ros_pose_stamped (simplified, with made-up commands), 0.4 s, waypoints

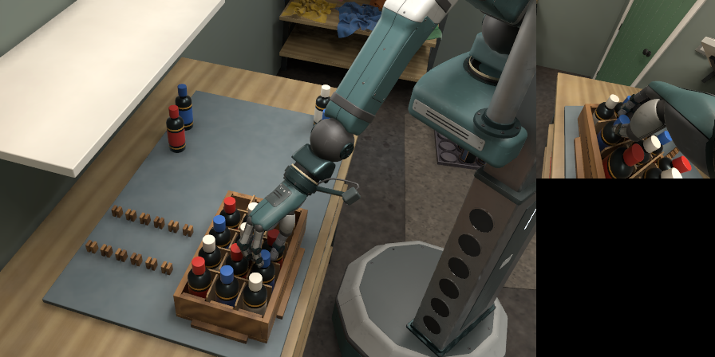R 32 676 948, -14 22 -97, 17 97 19, 16, tips 15 31 125, 21 61 126, 4 63 125. Base. Camera -409 1058 1690, 55 -47 -69, -62 -78 4
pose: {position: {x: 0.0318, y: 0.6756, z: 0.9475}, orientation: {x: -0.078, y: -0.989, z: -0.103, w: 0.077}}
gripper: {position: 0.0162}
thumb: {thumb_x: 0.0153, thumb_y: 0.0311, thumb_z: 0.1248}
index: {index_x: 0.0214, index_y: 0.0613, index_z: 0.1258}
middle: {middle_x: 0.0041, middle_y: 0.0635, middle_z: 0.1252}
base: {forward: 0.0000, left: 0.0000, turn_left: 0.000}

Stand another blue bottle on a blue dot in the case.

pose: {position: {x: 0.0320, y: 0.6756, z: 0.9463}, orientation: {x: -0.078, y: -0.989, z: -0.103, w: 0.077}}
gripper: {position: 0.0267}
thumb: {thumb_x: 0.0153, thumb_y: 0.0241, thumb_z: 0.1249}
index: {index_x: 0.0216, index_y: 0.0689, index_z: 0.1260}
middle: {middle_x: 0.0040, middle_y: 0.0708, middle_z: 0.1254}
